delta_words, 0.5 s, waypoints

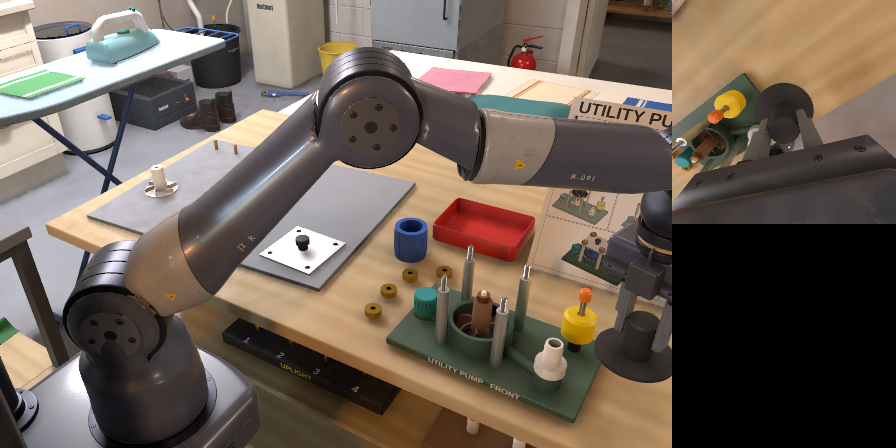R 352 520 570, 0 100 0, 62 0 -78, 37. Base. Camera 651, -2 53 85, 100 4 0

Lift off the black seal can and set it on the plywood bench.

R right 24 down 79 near 18 cw 5 close 10
